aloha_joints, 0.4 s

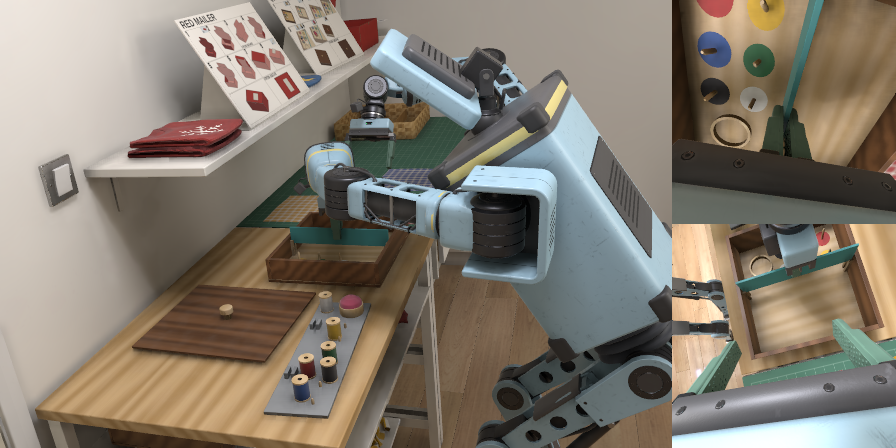R joints -14 125 48 93 145 -71 -72, 529 -278 212, -2 56 -83, 100 4 0, 110. L joints 126 -12 -93 52 -86 88 -111, 562 -111 75, 0 -1 -100, 9 -100 1, 4. Torso joints 307. Base. Camera -145 1347 749, 41 -84 -37, -91 -39 -11
[2.191, -0.208, -1.626, 0.912, -1.503, 1.533, -1.932, 0.04, -0.250, 2.179, 0.836, 1.618, 2.527, -1.234, -1.255, 1.00, 0.307, 0.000, 0.000, 0.000]

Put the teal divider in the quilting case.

[2.173, -0.209, -1.637, 0.910, -1.513, 1.520, -1.932, 0.00, -0.250, 2.179, 0.836, 1.618, 2.527, -1.234, -1.255, 1.00, 0.307, 0.000, 0.000, 0.000]
